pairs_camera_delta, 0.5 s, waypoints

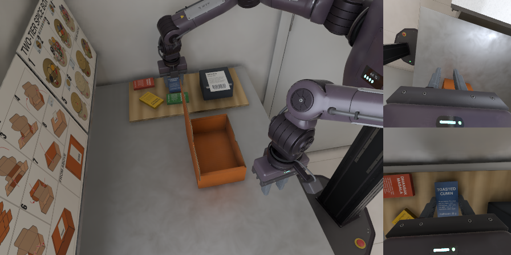R -75 -193 1184, 1 52 85, 97 -20 11, 54. L 200 147 683, 5 66 75, -94 29 -19, 30. Base. Camera 1653, -5 -66 -75

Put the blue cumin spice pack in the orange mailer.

R: position x=+18 y=-41 z=-82 rotation rx=+0.3 ry=+0.1 rz=-0.1 grip=-7 | L: position x=+0 y=+0 z=+0 | base forward=+0 left=+1 turn_left=+0.0
